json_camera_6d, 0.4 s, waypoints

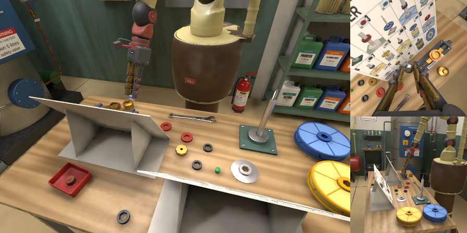R -169 -99 708, -24 89 40, -57 -46 68, 28. Camera 580, -3 -75 -66
{"arm": {"position": [-0.169, -0.099, 0.708], "rotation": [-0.784, 0.064, -0.617, -0.572, -0.458, 0.680], "gripper": 0.028}}

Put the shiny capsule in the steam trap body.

{"arm": {"position": [-0.278, -0.107, 0.773], "rotation": [-0.930, 0.235, -0.284, -0.369, -0.598, 0.711], "gripper": 0.000}}
